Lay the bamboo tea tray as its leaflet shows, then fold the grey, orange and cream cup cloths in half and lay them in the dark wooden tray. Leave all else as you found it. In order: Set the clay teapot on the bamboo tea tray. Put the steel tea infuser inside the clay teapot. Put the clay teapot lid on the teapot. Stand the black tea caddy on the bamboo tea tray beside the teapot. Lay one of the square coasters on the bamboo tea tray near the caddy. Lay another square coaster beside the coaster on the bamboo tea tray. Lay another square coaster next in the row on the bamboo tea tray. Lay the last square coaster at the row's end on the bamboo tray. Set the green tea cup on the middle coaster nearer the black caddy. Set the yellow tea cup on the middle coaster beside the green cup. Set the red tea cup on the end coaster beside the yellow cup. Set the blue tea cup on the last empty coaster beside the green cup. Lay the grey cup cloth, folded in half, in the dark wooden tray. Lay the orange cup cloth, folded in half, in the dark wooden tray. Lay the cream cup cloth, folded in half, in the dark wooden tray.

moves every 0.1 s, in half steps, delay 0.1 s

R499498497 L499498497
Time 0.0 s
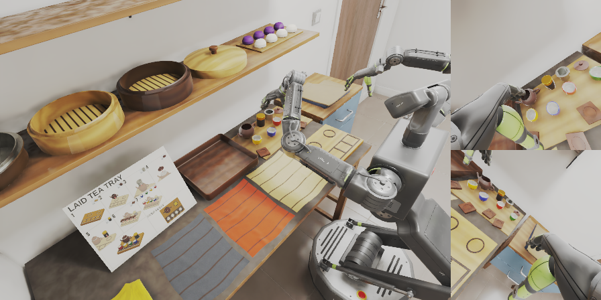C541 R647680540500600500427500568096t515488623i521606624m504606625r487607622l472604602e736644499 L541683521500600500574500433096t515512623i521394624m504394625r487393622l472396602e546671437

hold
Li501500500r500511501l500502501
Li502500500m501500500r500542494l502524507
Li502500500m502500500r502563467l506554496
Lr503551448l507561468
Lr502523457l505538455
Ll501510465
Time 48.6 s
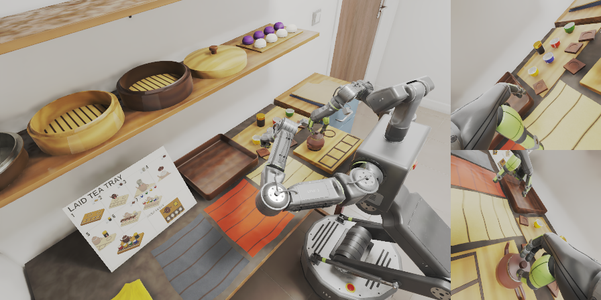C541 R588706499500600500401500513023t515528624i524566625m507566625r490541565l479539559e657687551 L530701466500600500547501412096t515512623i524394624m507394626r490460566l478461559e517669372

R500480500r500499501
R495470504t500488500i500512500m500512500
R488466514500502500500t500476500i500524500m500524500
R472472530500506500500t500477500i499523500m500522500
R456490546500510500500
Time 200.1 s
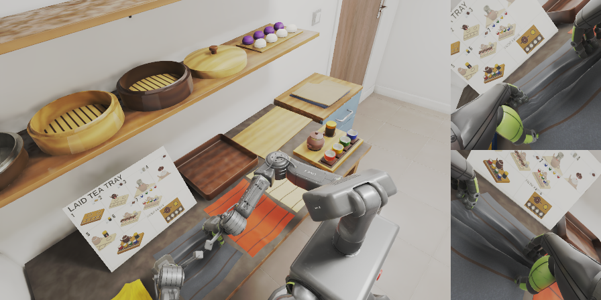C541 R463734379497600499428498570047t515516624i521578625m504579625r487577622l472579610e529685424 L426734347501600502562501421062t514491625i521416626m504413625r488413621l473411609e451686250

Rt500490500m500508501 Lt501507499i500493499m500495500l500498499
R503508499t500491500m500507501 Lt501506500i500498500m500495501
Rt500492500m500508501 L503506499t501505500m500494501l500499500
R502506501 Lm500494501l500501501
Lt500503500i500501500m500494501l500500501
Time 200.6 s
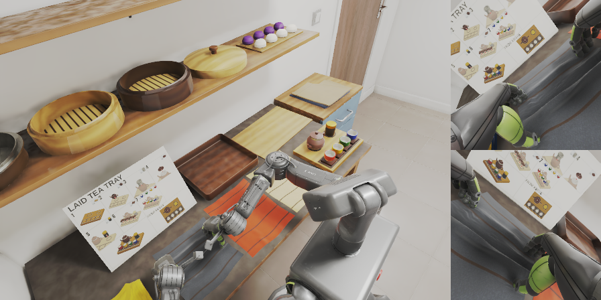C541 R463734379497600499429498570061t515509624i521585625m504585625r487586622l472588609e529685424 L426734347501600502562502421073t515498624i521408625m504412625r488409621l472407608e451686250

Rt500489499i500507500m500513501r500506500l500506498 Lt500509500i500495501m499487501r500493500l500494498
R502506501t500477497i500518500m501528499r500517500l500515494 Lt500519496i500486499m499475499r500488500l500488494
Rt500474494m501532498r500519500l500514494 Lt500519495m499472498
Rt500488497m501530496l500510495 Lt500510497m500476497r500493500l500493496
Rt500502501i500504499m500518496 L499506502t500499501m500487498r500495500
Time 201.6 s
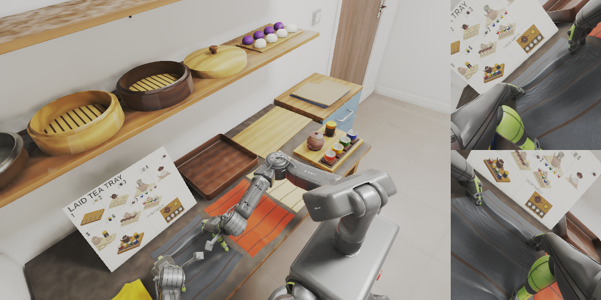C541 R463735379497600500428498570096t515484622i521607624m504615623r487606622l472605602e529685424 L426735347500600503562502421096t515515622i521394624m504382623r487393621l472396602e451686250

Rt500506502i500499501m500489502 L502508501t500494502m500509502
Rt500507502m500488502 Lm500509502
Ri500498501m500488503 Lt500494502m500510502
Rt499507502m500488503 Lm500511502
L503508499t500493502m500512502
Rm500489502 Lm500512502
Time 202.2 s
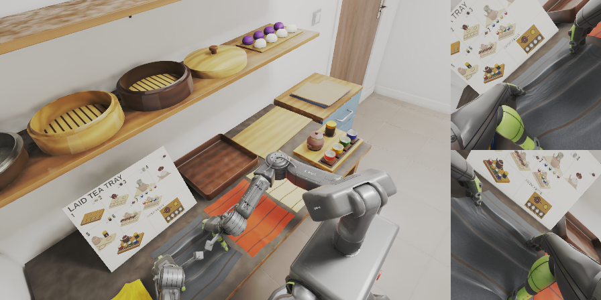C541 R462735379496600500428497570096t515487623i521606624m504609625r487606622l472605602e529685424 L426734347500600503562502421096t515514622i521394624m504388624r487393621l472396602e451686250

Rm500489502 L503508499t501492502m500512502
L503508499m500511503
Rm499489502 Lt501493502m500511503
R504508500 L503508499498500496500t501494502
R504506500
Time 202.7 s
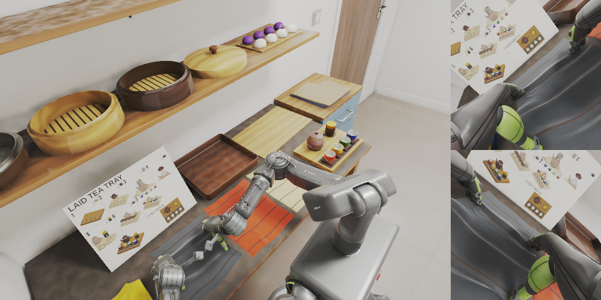C541 R462734379496600500428497570096t515488623i521606624m504607625r487606622l472605602e529685424 L426734347500600503562502421096t515510624i521394624m504393625r487393621l472396602e451686250

Rm500489502
Rt500504501
R503508499 L504508498
Rm500491502 Lt500497501
Rt500502500m500492501 Lt500498500
hold
R504506500 Lt500499500
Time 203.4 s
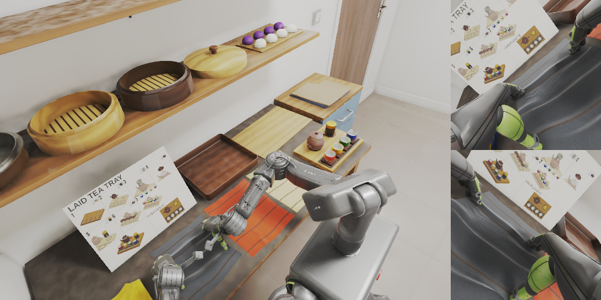C541 R462734380496600500428497570096t515490623i521606624m504605626r487606622l472605602e529685424 L426734347500600503562502421096t515508624i521394624m504394625r487393621l472396602e451686250

Rm500493501
Lt500500499
Rm500494501
R504508498t501501500
Rm500495501 Lt500501500
Lt500503500m500507501
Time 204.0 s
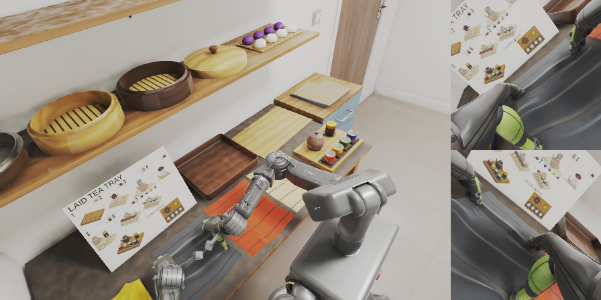C541 R462734380496600500428497570096t515491623i521606624m504605625r487606622l472605602e529685424 L426734347500600503562503421096t515509623i521394624m504395625r487393621l472396602e451686250

R503506499 Lt500503500
Rm500495502
Rm500496502 L504510498t500502500
hold
Lm500506501
Rm500497501
hold
Rm500497500 Lm500506502
hold
Rm500498500
hold
L504508498
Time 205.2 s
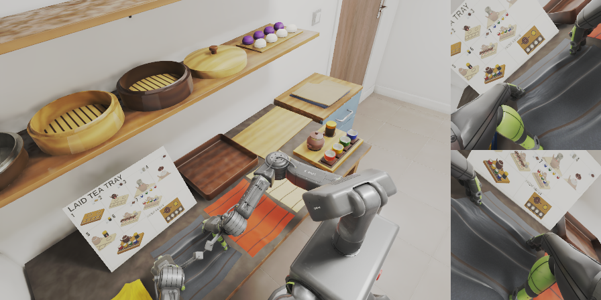C541 R462734379496600500428497570096t515491623i521606624m504605625r487606622l472605602e529685424 L426734347500600504562503421096t515513623i521394624m504394626r487393621l472396602e451686250

Lm500505501
hold
Rm501498501
L505510498t500499500
Rm501499501
R503508499
L503508499
Lm500506501
hold
Rm500499501
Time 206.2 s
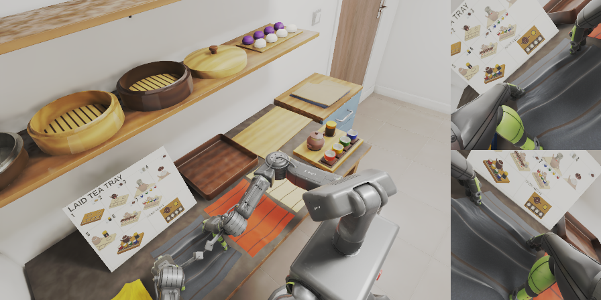C541 R463734379496600500428497570096t515492623i521606624m504606625r487606622l472605602e529685424 L426734347500600503562503421096t515512623i521394624m504394625r487393621l472396602e451686250

hold
R502508501
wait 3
Rm501500501
Rt500517502i500490501m500490500r500490500l500492504 Lt500483502i500516501m500513500r500511500l500507504
R502506501t500516502i500488501m500488500r500489500l500491505 Lt500482502i500517501r500512500l500508504
Rt500511501i500487500r500490499 L503510499t500484501i500514500m500500501r500512500l500508504
Rt500501500i500490500m500488500r500490499l500493503 L503510499t500493501i500501501m500503501r500507500l500506503
Rt500499500i500495500m500488500r500496500l500493503 Lt501485501i500505501m500507501r500507500l500506503
Rt500506500m500499500r500495500l500495502 L502508501t501477499i500510500m500511500r500505500l500506502
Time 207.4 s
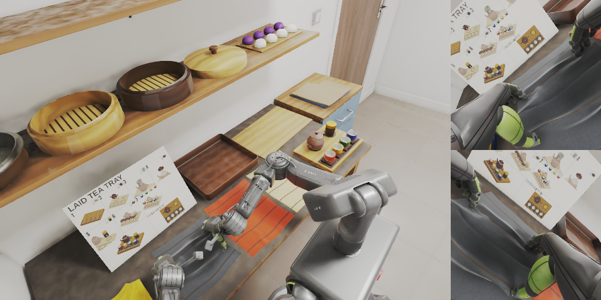C541 R463734379497600500428498570080t515498624i521590625m504597625r487593621l472595607e529685424 L427734347501600503562502421079t515499624i521411625m504399625r487407622l472405607e451686250

Rt500517501i499495500m500499500 Lt501474499i500512500m500512501
Rt501526500i499490500m500497500r500497500l500499500 Li500509499m500510500r500503500l500502500
Rt501528500i500489500m500494501r500497500l500498500 Lt501484498i500509499m500512500r500508500l500507500
Rt501525498i500491499m500492500r500496500l500497500 Lt500494499i500507499m500513500r500511500l500510500
Ri500493499m500492500r500493500l500494500 Lt500499499m500511500r500511500l500510500
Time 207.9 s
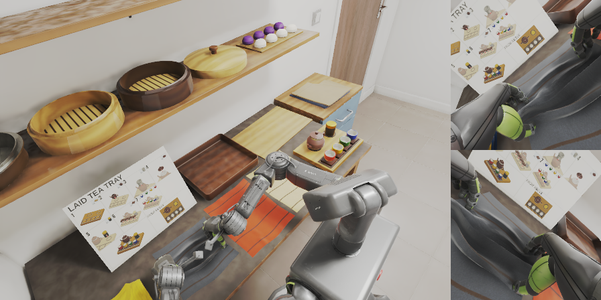C541 R463734379497600499428499570061t515510625i521579625m504591625r487587621l472589609e529685424 L427734347501600503562501421044t515475624i521424625m504409625r488415622l472413609e451686250

Rt501511498m500492499r500491500l500491500 Lt500503500i500502500m500510500r500508500l500507500
Rt501504499i500497500m500492500r500491500l500491500 Lt500504500m500508500r500505500l500505500
Rr500493500l500493500 Lt500504501
Rt500500501r500495500 Li500499500
Rt500499501l500497500 Lt500503501r500501500
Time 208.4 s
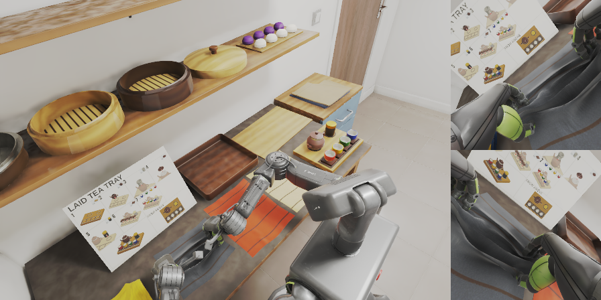C541 R463734379497600499428498570039t515523623i521572625m504583625r487575621l472577609e529685424 L426734347501600503562502421038t515475623i521429625m504416625r488427622l472425609e451686250

Rm500497500r500498500 Ll500501500
Rt500500501m500497500
Rt500497501i500503501m500500501r500502500l500503501 L502508497498500499500t500506501i500497501m500502501r500497500l500497501
Rt500494501i500505501m500500501r500505500l500505500 Lt500508501i500495501m500503501r500494500l500494500
Rt500479501i500519501m500512501r500519500l500517499 L504508498498500499500t500522501i500482501m500491501r500481500l500483499
Rt500466499i500530499m500526500r500524501l500522495 Lt500533500i500471499m500477500r500474501l500478495
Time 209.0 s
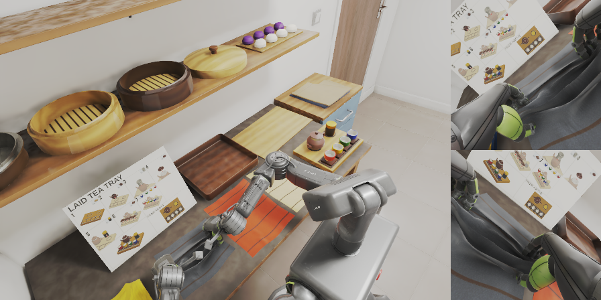C541 R462734379497600499428498570039t515523624i521574625m504580625r487574621l472577610e529685424 L426734347500600503562502421041t515477624i521425625m504417625r488425622l472423610e451686250

Rt500459495i500527498m500532498r500526500l501519494 Lt500538496i500474498m500470498r500478500l501480494
Rt500462492m500527497r500517499l501510495 Lt501537492m500475497r500487499
Rt500481494m500520497l500507497 Lt501524491m499484497r500491499l500494497
Rt500501501m500512498l499507497 Lt500505498m499491498l499497498
Rt500509504m500504499 Lt499492503m499496499r500497500
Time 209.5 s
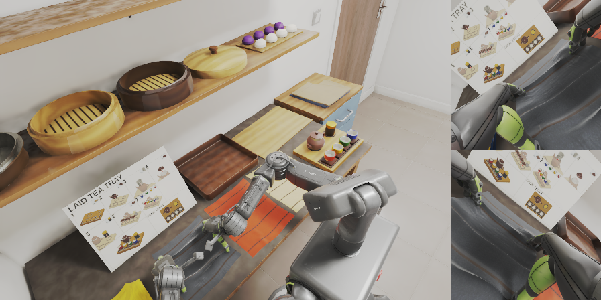C541 R463735379497600500428498570096t515478619i521606624m504615624r487606622l473599605e529685424 L427735347501600503562502421096t516522619i521395624m505386624r487396622l472398603e451686250

Rt500509504m500498500 L502502501t499489505m499500500
Rm500490502 Lt500492503m499502501
R502504501t500504501m500489502 L502504501t500495502m499504501
Rt500504501m500491502 Lt500494502m499506502
Rt500504501i501500500m500490502 Lt500494502m500507502
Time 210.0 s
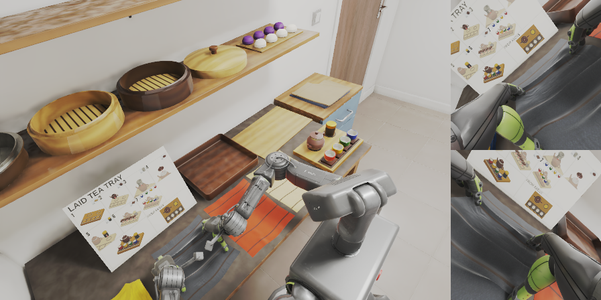C541 R463735379497600500428498570096t515485622i521606624m504614623r487606621l472603603e529685424 L426735347501600503562502421096t515516622i521394624m504385623r487393622l472399604e451686250

Rt500504502m500490503 Lt500493502i501501500m500509502
Rm500489503 Lm500510502
Rt499504502m500489503 L503506499t500494502m500510502
Ri499500500m499489502 Lt500494502i500499500m500510503
Rm499488502 Lm500510503
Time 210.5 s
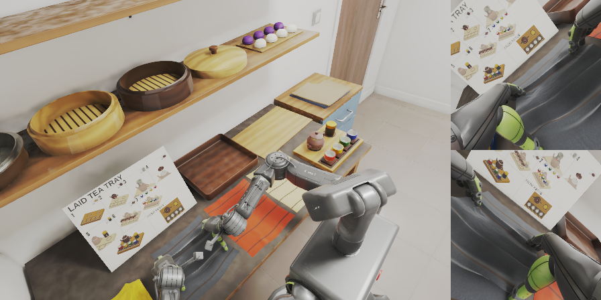C541 R462735379496600500429497570096t515487623i522606624m504610625r487606621l472603603e529685424 L426734347500600503562502421096t515513623i522395624m504390624r487393622l472399604e451686250

Rt499504501 Lm500510503
Rm500489502 Lm500510502
R504506500m500489502 L503506499m500510501
R504500500 L504502498m500510501
R503492499t500513501i500487501m500496501r500490500l500492504 L503494499t500485502i500514502m500504501r500510500l500509504
R503482499t500514501i500484501m500501500r500487500l500490505 L503486499t500485501i500517501m500499500r500512500l500511505
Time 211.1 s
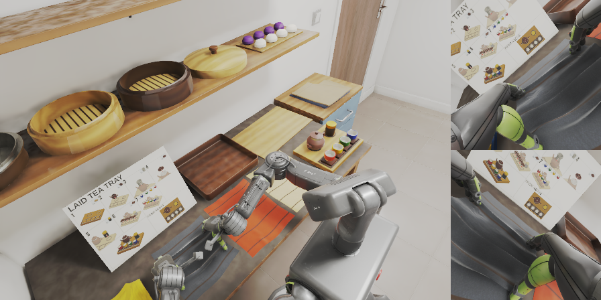C541 R463734379496600500428497570096t514491623i521605624m504603626r487606621l472603603e529685424 L426734347500600503562502421096t515509624i521395624m504396625r487394622l472399604e451686250

R502476501i500487500r500488500l500490505 L502478501r500511500l500512504
R502476501i500489500r500488500l500489503 L502478501t500492499i500511499r500511500l500513501
R502484501t501500498i500487500r500487500l500489501 L501484503t500489500i500513500r500512500l500511500
R501492503t500501498i500488500m500501500r500488500l500489500 L501490503t500492500i500508501r500506500l500501500
R501496503t500509500i500495500r500490500l500496500 L500496504t500493499i500503500m500504500r500499500l500490499
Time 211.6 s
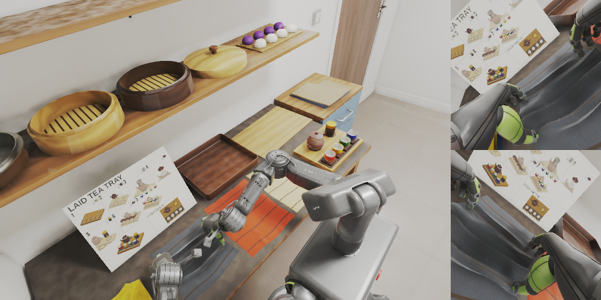C541 R462730380497600499428498570074t515504625i521581625m504605625r487584621l472583609e529683424 L426730347501600503562501421067t515489625i521420625m504394625r487414622l473421609e451685250

Rt500512500i500497500r500495500l500497500 Lt500500499i500502500m500502500r500502500l500494500
R499498502t500511500r500497500 L499498502t500498500i500504500m500512500r500510500l500504500
Rt500503500i500495500m500497500r500507500l500507500 L499498502t500497500m500512500l500506500
R501498503i500499500m500498500r500499500l500501500 L500498504m500512500r500505500l500504500
Rt500502500m500489500l500497500 L500498504t500497500m500512500r500502500l500504500
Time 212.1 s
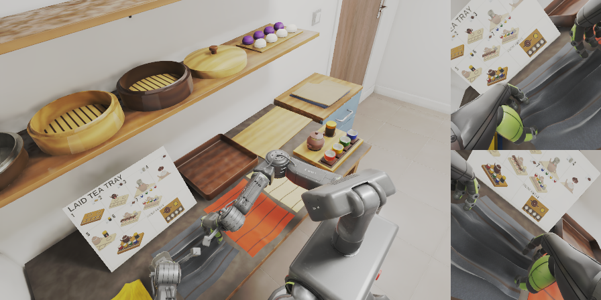C541 R462730380497600499428499570058t515516625i521574625m504605625r487581622l472584610e529683424 L425730348501600503562501421054t515484624i521424626m504407625r487422622l472419609e450685251

R501498503m500489500l500496500 L499498502m500512500l500503500
Rm500489500l500498500 L499498502m500512500
R501500503m500488500 L501498503t500496500i500503500m500499500
R501502503m500488500 L500500504t499500500i499500500m500502500
Rm500488500 Lt500497500i500502500m500502500
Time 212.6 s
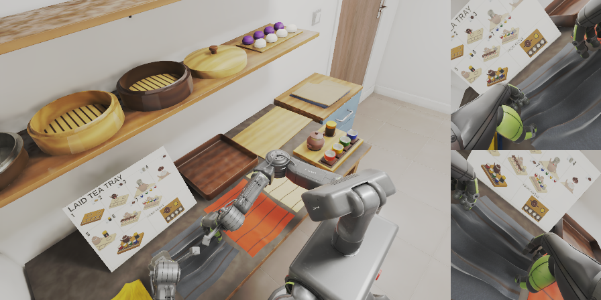C541 R461730381497600499428499570048t515518625i521575625m504588626r487577622l472579609e530683424 L425730349501600503562501421043t515481624i521426626m504419625r488423622l472422609e450685252

R502500501t500503500i500499500m500500499 L501502503t500502500i500498500m500506500
R502500501t501512498i500494499m500500499
R502500501t500501500i500499500m500499500 L500500500t500502500
R502500501t500496500i500502500m500493500
hold
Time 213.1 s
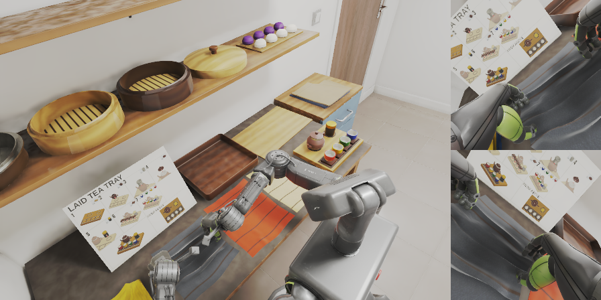C541 R461731381497600499428499570038t515523624i521573625m504581625r487577622l472578609e530683424 L424731349501600503562501421043t515482624i521424626m504424625r488423622l472422609e449686253

Rm500496500
hold
hold
R503500499 L503500502
R503506499 L503506502
R503514499 L503512499
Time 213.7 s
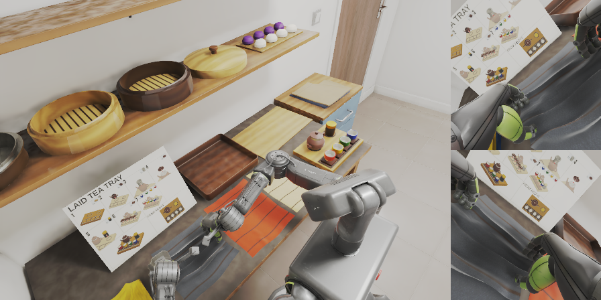C541 R461731381497600499428499570043t515518624i521575625m504576625r487577622l472578609e530683424 L424731349501600503562501421043t515482624i521424626m504424625r488423622l472422609e449686253

R502516501 L503514499
R502512501 L502512501
R502508501 L502510501
R502508501 L503510499500500500500
L503508499
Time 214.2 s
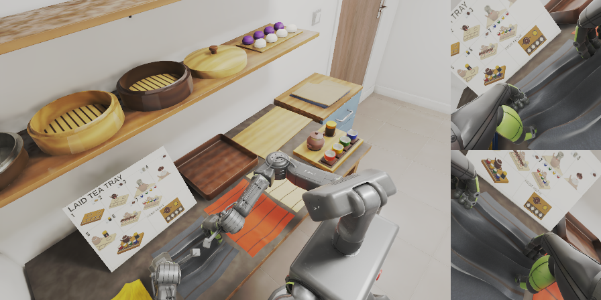C541 R461734381497600500428498570043t515518624i521575625m504576625r487577622l472578609e530685424 L424734349500600503562502421043t515483624i521424626m504425625r488423622l472422609e449686253

R500508500500500500500
Rm500500501 Lt501499501
hold
R503506499 Lm501499501
L502506501
hold
Lm500499500
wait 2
Rt500505500i500496500m500495500r500495500l500496500 Lt500494500i500505500m500505500r500506500l500505500
hold
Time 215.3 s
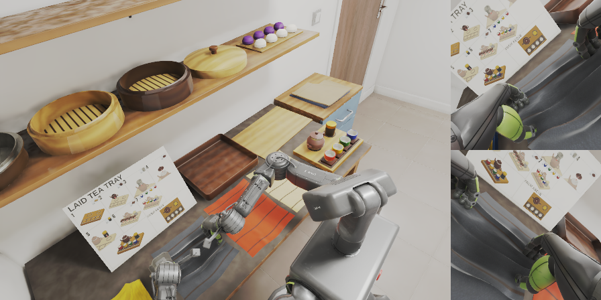C541 R461734381497600500429498570043t515518624i521575625m504576625r487576622l472578609e530685424 L424734349501600503562502421043t515482625i521424626m504424625r488423622l472422609e449686253

Ri500496500r500495500l500496500 Lt500494500i500506500m500505500r500506500l500505500
R502506501t500505500i500496500m500495500r500495500l500496500 L502506501t501498499i500506500m500505500r500506500l500505500
Ri500496500m500495500r500495500l500496500 Li500506500m500505500r500506500l500505500
Rt500502500i500496500m500495500r500495500l500495500 Li500506500m500505500r500506500l500505500
Rt500501500i500496500m500495500r500495500l500495500 Li500506500m500505500r500506500l500505500
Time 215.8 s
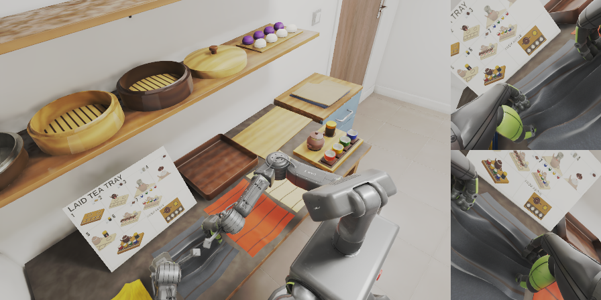C541 R461734381497600499428498570035t515519625i521568625m504569625r487568622l472571609e530685424 L424734349501600503561502421033t515481624i521434626m504432625r488434622l472431609e449686253

R502504501502500501500i500496500m500495500r500495500l500495500 Lt500499500i500506500m500505500r500506500l500505500
Ri500496500m500495500r500495500l500494500 Li500507500m500505500r500506500l500506500
R502506501i500496500m500495500r500495500l501494500 L504506498500500500500i500507499m500505500r500506500l500506500
Ri500496500m500495500r500495500l501494500 Li500508499m500505500r500506500l501506500
R502506501502500501500i500496500m500495500r500495500l500494500 Li500508499m500505500r500506500l501506500
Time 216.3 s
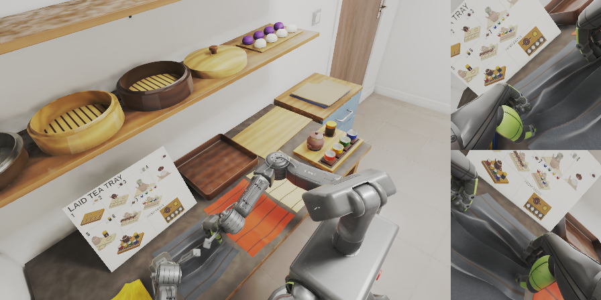C541 R461734381496600500428497570029t514519625i521562625m504563625r487560622l472562610e530685424 L424734349500600504561503421025t515480624i521442626m504439625r487443622l472439609e449686252

R502504501i500495500m500495500r500495500l500494500 L501506498500500500500m500505500r500506499l500506500
R502506501502500501500i500495500m500495500r500495500l500494500 Li500505500m500505500r500506499l500505500
Ri500495500m500495500r500495500l500494500 Li500505499m500505500r500505500l500506500
R503504502502500501500i500495500m500494500r500495500l500494500 L503506499500498500500i500505499m500505500l500505500
Ri500495500m500494500r500495500l500495499 Lm500505500
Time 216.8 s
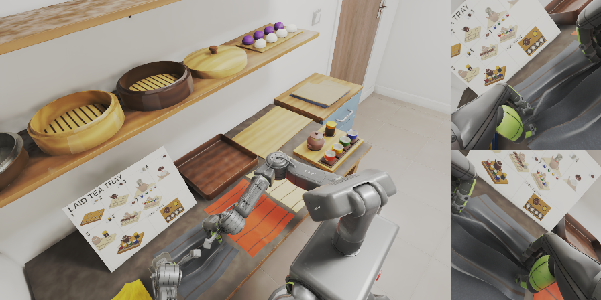C541 R461734381496600501428496570022t514518625i521555625m504556626r487552622l472553610e529685424 L424734349500600504561503421017t515480624i521451625m504445626r487452622l472448610e450686252

R502506501i500495500m500494500r500495500 L503506499500500500500m500505499
Ri500494499m500494499 Lm500505500
Rt500509499i500498499m500498499 Lt500496500i500501500m500503500
Rt501519497i500494498m501496498 Lt501487499i499504498m500501499
Rt502527494i499492496m501495497 Lt502479496i499508497m500503498
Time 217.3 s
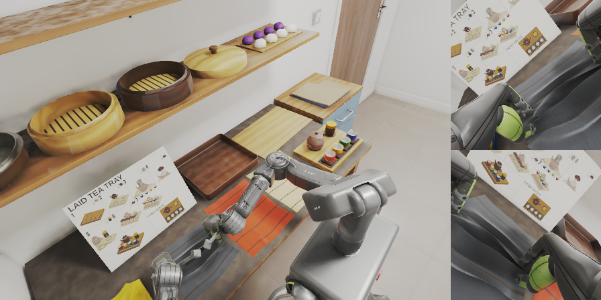C541 R461734381495600501428496570013t514520625i521547625m504549625r487547622l472549609e529685424 L424734349499600504562504421012t515479624i521454624m504451625r487453622l472451609e450686252

Rt503528493i499491496m501493497 Lt502473493i498510495m500504497
Ri499491496 Li499507497m500504498
Lt502480494m500504499
Rt502520494i500489495m500493498 Lt502480494m501504499
Ri500489495m500493497 Lm501505499
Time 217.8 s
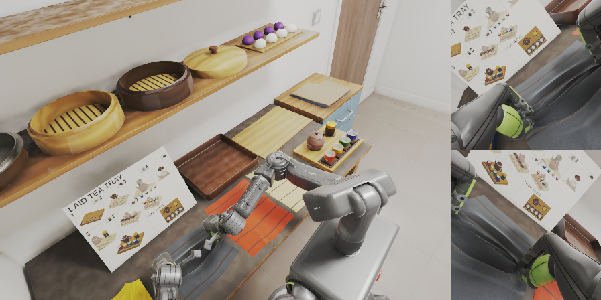C541 R461734381495600501428496570000t515532624i520546624m505548625r487546622l472549609e529685424 L424734349500600504562504421000t515469623i523456623m504453624r487453622l472451609e450686252

Rt502521493 Lt502479493m501505498
Rt501521493
R503504502
R503500502 L502500501m500505498
R502494501 L502494501
R502486501 L502486501
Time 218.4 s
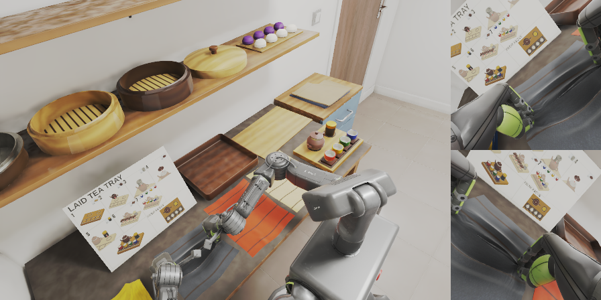C541 R461734381495600501428496570000t517533624i524546624m504547625r487546622l472549609e529685424 L424734349500600504562504421000t515468624i523456624m505454625r487453622l472451609e450686252

R502480501 L500478500
R503474502 L501474498
R504468500t502519493 L503470499
R503464499 L503464502
R503462499 L502460501
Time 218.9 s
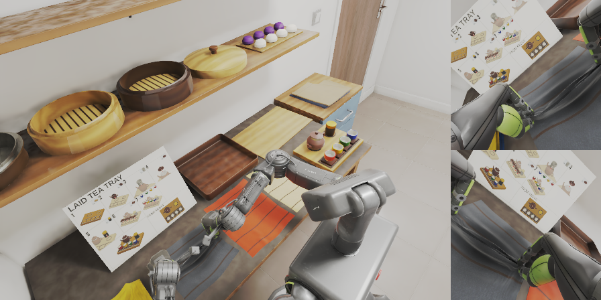C541 R461727381495600501428496570000t515536623i524546624m504547625r487546622l472549609e530683424 L424728349500600504562504421000t515468624i523456624m505455625r487453622l472451609e450685252

R502458501 L502458501
R503454499 L502454501
R503452499e498470495 L503454499
R502452501e500468496 L503452499
R502450501e500472496 L502452501
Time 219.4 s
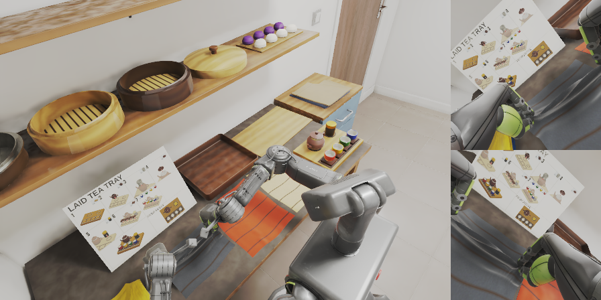C541 R461716381496600501429496570000t515536623i524546624m504547625r487546622l472549609e530676424 L424716349500600504562504421000t515468624i523456624m505455625r487453622l472451609e449683253

R502452501e503460495 L502450501
R502452501e506450494 L502452501499500502500
R503452499e506458494 L502454501
R503456499e504470493 L502456501
R502460501e507466495 L503460499
